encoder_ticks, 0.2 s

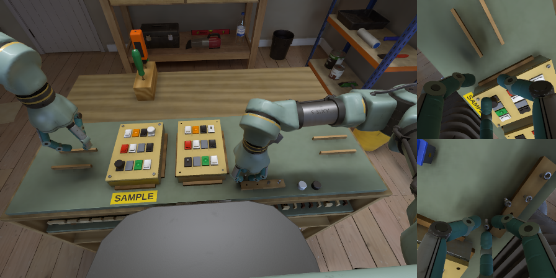R joints 78 37 -95 127 -138 104 58, 371 -134 44, 0 0 -100, -100 0 0, 19, tips 0 -18 147, 15 8 147, -16 9 147. L joints 97 61 -98 112 -121 105 17, 446 325 148, 0 0 -100, 100 -1 0, 37, tips 0 27 146, 23 -14 147, -23 -13 147. Torso joints 327. Base. Head -4 52. Camera 101 -4 579, 61 -4 -79, -7 -100 0
2937,2465,966,3489,482,3232,2714,19,0,-18,147,15,8,147,-16,9,147,3157,2741,934,3325,676,3246,2245,37,0,27,146,23,-14,147,-23,-13,147,327,0,0,2048,2004,2641

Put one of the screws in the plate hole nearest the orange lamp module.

2936,2466,965,3490,480,3232,2715,13,0,-14,147,11,6,147,-12,7,147,3157,2742,934,3325,676,3246,2245,37,0,26,146,22,-13,146,-23,-13,146,327,0,0,2048,2004,2641
